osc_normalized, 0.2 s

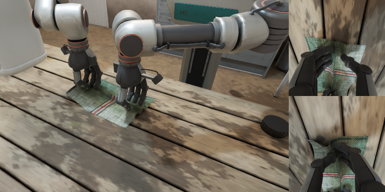R 583 -276 22, 0 0 -100, -100 5 0, 0, tips 0 -1 144, 23 -2 145, 0 15 147, -23 15 146. L 595 -85 27, 0 0 -100, 100 -5 0, 22, tips 0 19 143, 23 -20 146, 0 -21 146, -23 -20 146. Base. Camera 965 147 402, -70 -35 -62, -46 89 2

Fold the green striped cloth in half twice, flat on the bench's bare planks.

[0.000, 0.000, 0.000, 0.000, 0.000, 0.000, 1.00, 0.000, 0.000, 0.000, 0.000, 0.000, 0.000, 0.000, 0.000, 0.000, 0.000, 0.000, 0.000, 0.000, 0.000, 0.000, 0.000, 0.000, 0.000, 0.61, 0.000, -0.010, 0.005, 0.000, 0.000, 0.000, 0.000, 0.014, 0.000, 0.000, 0.012, -0.002, 0.000, 0.000, 0.000]
